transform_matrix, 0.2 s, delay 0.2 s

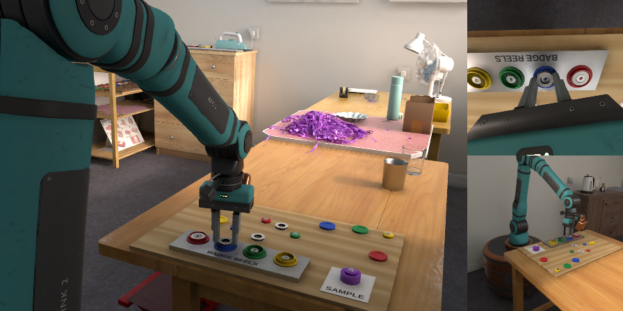R 651 -81 45, 0 0 -100, 0 100 0, 31. Camera -244 -292 508, 94 21 -29, 22 -97 3
matrix: -1.000 0.000 -0.001 0.651 0.000 1.000 0.000 -0.081 0.001 0.000 -1.000 0.045; gripper: 0.031

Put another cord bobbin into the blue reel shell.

matrix: -1.000 0.001 -0.004 0.652 0.001 1.000 -0.002 -0.081 0.004 -0.002 -1.000 0.044; gripper: 0.042
